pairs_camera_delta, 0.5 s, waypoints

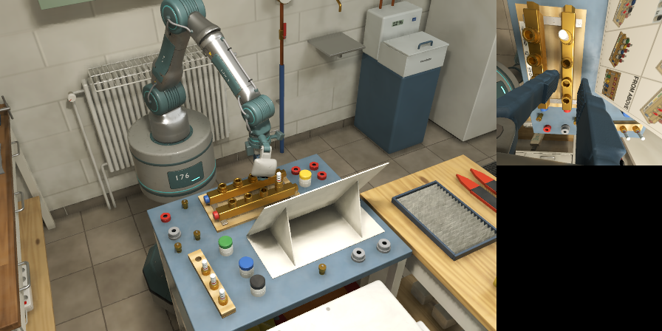R 45 31 1449, 7 77 63, 21 61 -77, 35. Base. Camera 1973, -5 -78 -63

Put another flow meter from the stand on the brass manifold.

position x=-98 y=+93 z=-70 rotation rx=-3.1 ry=-42.3 rz=-32.9
